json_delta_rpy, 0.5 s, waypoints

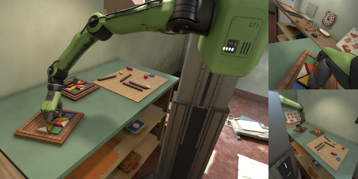R 160 -633 47, -1 8 -100, 100 6 -1, 18, tips 17 24 106, 17 70 108, 6 43 74, -10 40 66. Base. Camera 701 -193 572, -87 -16 -47, -23 97 9

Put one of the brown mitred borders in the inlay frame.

{"arm": {"position": {"x": 0.1, "y": -0.8, "z": 19.7}, "rotation": {"roll": 2.9, "pitch": 0.2, "yaw": 3.6}, "thumb": {"thumb_x": -0.1, "thumb_y": 0.1, "thumb_z": -0.1}, "index": {"index_x": -0.4, "index_y": 0.0, "index_z": -0.1}, "ring": {"ring_x": 0.0, "ring_y": 0.0, "ring_z": 0.1}}}
